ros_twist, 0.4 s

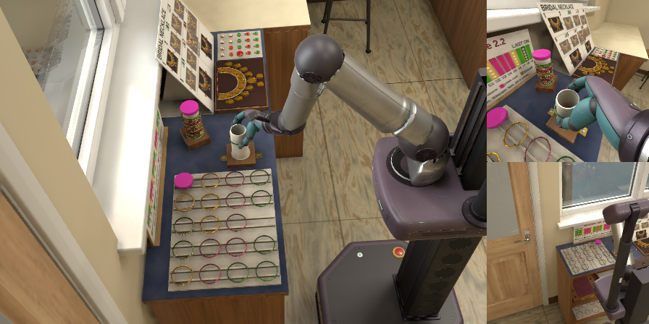R 510 -252 104, 57 6 -82, 21 -97 7, 55, tips 15 12 125, 24 80 125, 6 84 125, -10 41 62, -21 40 56. Base. Camera 451 798 1297, 3 -62 -78, -100 3 -6

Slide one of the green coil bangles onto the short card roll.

twist: {linear: {x: 0.001, y: 0.000, z: -0.123}, angular: {x: 0.00, y: 0.00, z: 0.00}}
gripper: {position: 0.040}
thumb: {thumb_x: 0.000, thumb_y: 0.000, thumb_z: 0.000}
index: {index_x: 0.000, index_y: 0.000, index_z: 0.000}
middle: {middle_x: 0.000, middle_y: 0.000, middle_z: 0.000}
ring: {ring_x: 0.000, ring_y: 0.000, ring_z: 0.000}
little: {little_x: 0.000, little_y: 0.000, little_z: 0.000}
cmd_vel: {linear: {x: 0.000, y: 0.000}, angular: {z: 0.000}}
